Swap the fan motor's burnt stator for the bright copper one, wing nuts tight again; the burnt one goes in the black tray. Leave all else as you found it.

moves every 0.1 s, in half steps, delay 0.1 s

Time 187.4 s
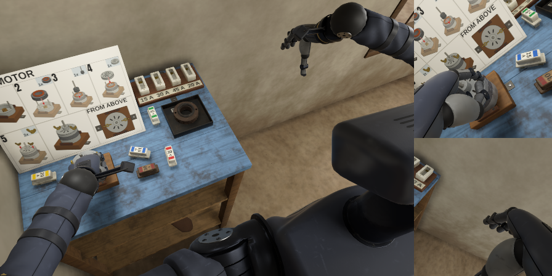C558 R569643411500600500468500595096t515488623i521606624m504606625r487607622l472604602e654618375 L432684329500600500540500408000t532422595i531389620m505459564r490463559l478463555e440605232

L488500492i497502501
L486500492i496503502
L482500494
L484500494i495504502
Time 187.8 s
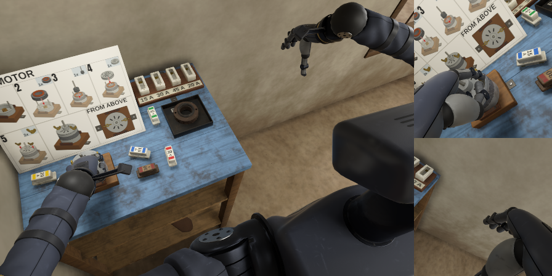C558 R570643411500600500468500595096t515488623i521606624m504606625r487607622l472604602e654618375 L431684328500600500539500408000t532422595i533388620m505459564r490463559l478463555e440603232

Li493503502
Li492503502
R496498498 Li491503501
Li490502501
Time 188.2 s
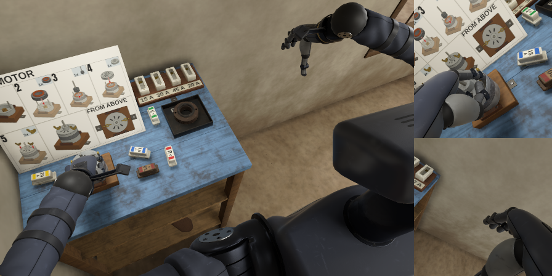C558 R570643411500600500468500595096t515488623i521606624m504606625r487607622l472604602e654618375 L430683328500600500539500408000t532422595i534389621m505459564r490463559l478463555e441603232

Li492502501
R498500500 L490500496i491504501
L498490500
L504476502i491505502
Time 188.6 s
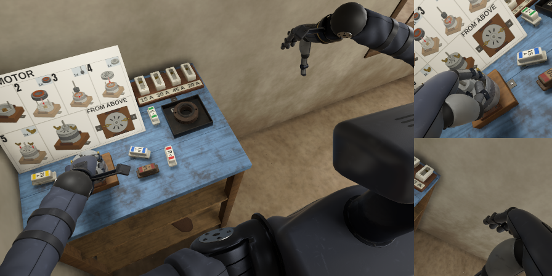C558 R569643411500600500468500595096t515488623i521606624m504606625r487607622l472604602e654618375 L430683328500600500539500408000t532422595i532390621m505459564r490463559l478463555e441603232

L502448498i491504501
L494420492
R502498498 L480420470i501498499
L462436446i505496499
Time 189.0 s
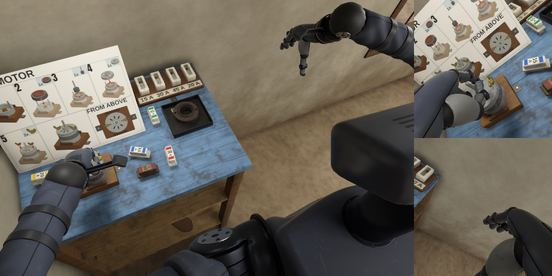C558 R569643411500600500468500595096t515488623i521606624m504606625r487607622l472604602e654618376 L430671327500600500540500408000t532422595i522394622m505459564r490463559l478463555e443599229

L450454432i506497499
L450466432i503498500
L460476444
L472484462
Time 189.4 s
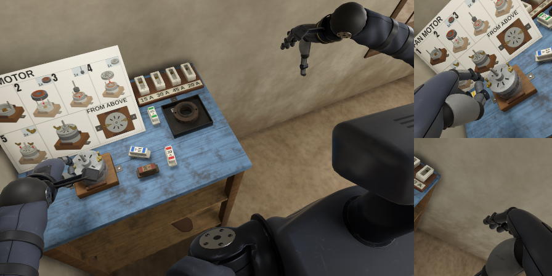C558 R569643411500600500468500595096t515488623i521606624m504606625r487607622l472604602e654618375 L420662313500600500541500409000t532422595i528390621m505459564r490463559l478463555e454593219

L486492482
L496498494
hold
hold
hold
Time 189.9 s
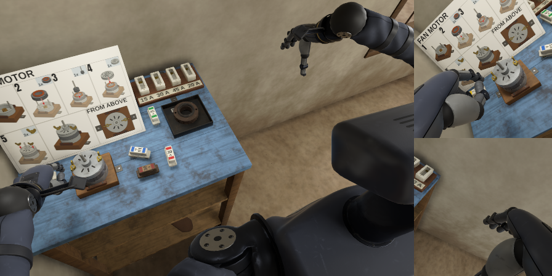C558 R569643411500600500468500595096t515488623i521606624m504606625r487607622l472604602e654618375 L418660309500600500541500409000t532422595i528390622m505459564r490463559l478463555e456594215

Lt500505506i499501500m500501503
Lt498524522i497502501m500501520r501504508l501500502
Lt490561531i495503502m499478550r499496539l502504522
Lt486574522i494504503m499446555r498463561l499484548
Lt486560507i496503502m499437536r498435549l493445547
